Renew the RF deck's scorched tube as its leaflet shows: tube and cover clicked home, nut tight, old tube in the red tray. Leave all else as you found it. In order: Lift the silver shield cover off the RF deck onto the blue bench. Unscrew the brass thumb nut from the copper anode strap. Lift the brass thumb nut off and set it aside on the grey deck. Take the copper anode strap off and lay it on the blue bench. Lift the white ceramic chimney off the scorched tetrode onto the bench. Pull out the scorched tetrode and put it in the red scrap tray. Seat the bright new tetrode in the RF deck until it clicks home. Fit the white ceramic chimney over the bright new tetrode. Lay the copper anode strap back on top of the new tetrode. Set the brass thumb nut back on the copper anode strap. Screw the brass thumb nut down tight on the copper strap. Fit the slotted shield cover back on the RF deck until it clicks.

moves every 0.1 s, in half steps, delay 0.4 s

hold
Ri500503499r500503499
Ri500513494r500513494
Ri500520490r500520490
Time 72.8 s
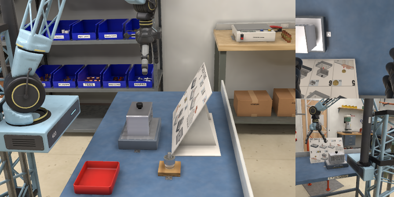C522 R496614654500600500513500599152t500408676i530590678m500590678r470590678e430490575

Ri500528482r500528482
Ri500522485r500522485
Ri500515489r500515489
Ri500507494r500507494
hold
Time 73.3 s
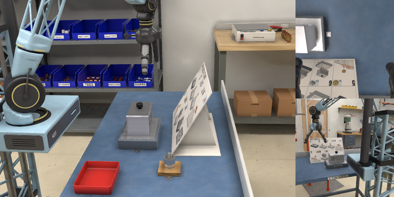C522 R496614654500600500513500599152t500408676i530605671m500590678r470605671e430490575

Ri500501499r500501499
R498500493t500504500m500497500
R496502484t500507500m500493500
R495506474501500502500t500510500m500490500
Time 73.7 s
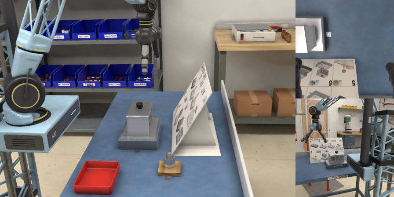C522 R496614654500600500513500599152t500407676i530623659m500590678r470623659e430490575

R491508464t500511500m500489500
R489510456501498502500t500510499m500490499
R487510449t500508499m500490499
R486512444501500504500t500506499m500490499
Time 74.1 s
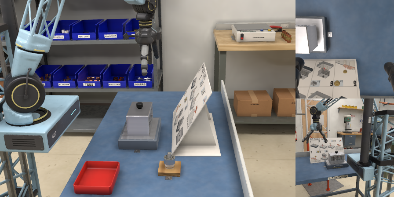C522 R495615652500600500513500599149t500413676i530623659m500585679r470623659e430490574

R486510444t500506500m500489500
R486510444501500504500t500507500m500489500
R486512444t500508500m500488500
R488512445501498504500t500508500m500488500
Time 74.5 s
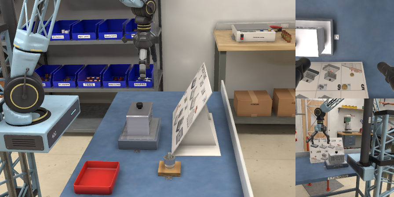C522 R493617642498600502513499599124t500424676i530623659m500571678r470623659e426488570

R486512446t500509500m500488500
R488512445499500504500t500509500m500488498
R486512444499500504500t500509500m500488492
R486512444501500504500t500509500m500489488
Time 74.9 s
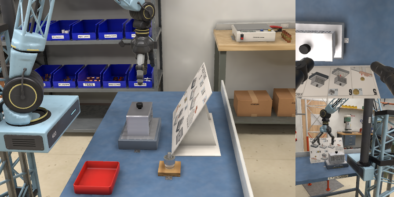C522 R490620630496600503513498599103t500431676i530623659m500558678r470623659e422486565

R486512444501500504500t500509500m500490485
R488512447501500504500t500509500m500491490
R490510454t500510496m500496494
R492508462499498502500t500511491m500497498
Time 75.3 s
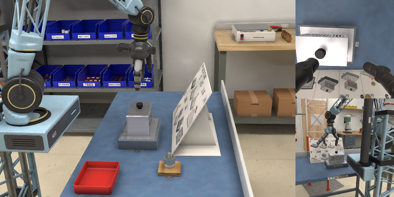C522 R487622619493600503512498599079t500440676i530623659m500542673r470623659e418484562

R491506473t500511486
R496504482499500502500t500511485
Rt500509492
Rt500507501i500500499m500489496r500500499
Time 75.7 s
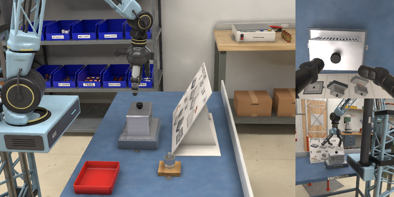C522 R484625608491600504512497599058t500451674i530623659m500533661r470623659e414483559

Rt500496504i500502498m500499500r500502498
Rt500498498
R502516499t500500496m500502502
R507540496t500503496m500496501
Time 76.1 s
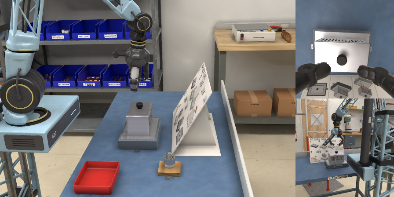C522 R484625605490599504511497599043t500465660i530623659m500531660r470623659e413483558

R512558493t500504498
R512560493500498500500m500495500
R508560494t500504500m500495500
R504562499t500506500m500495500
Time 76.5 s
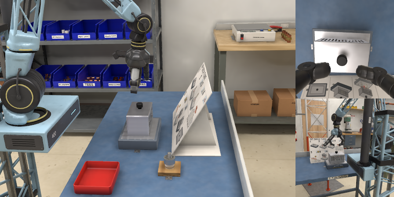C522 R484628605490599504511497599041t500464659i530622660m500529660r470622660e414483558

R502550501m500495500
R500528500t500505500m500495500
R499512498t500504500m500500499
Rt500500499m500498499
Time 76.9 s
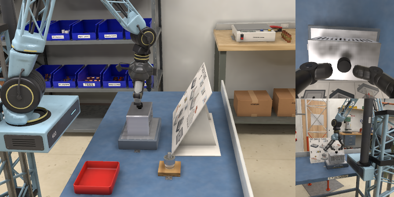C522 R486641604489599503511498599031t500468658i530622660m500523660r470622660e425487559

R499502498t500508496i500500499m500484492r500500499
Rt500516491i500497502m500471483r500497502
Rt500521488i500494505m500465476r500494505
Ri500494505m500467478r500494505
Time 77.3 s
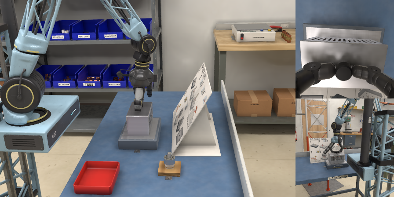C522 R486647604490599503510498599025t500473658i530622660m500521660r470622660e432489561

Rt500521489i500495504m500466478r500495504
R499492498i500496503r500496503
R499482498i500496503r500496503
R501468498m500466477
